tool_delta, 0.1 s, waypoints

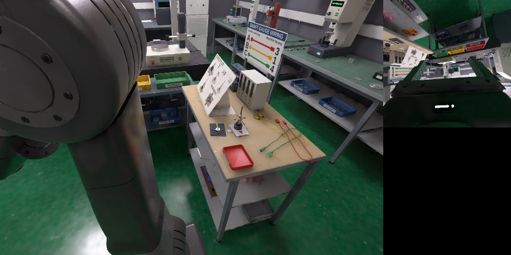R -422 300 348, 3 61 79, -100 -3 6, 110. Base. Camera 681, 0 64 77, 100 0 0

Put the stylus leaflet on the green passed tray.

R500499500500500500500 B544525437
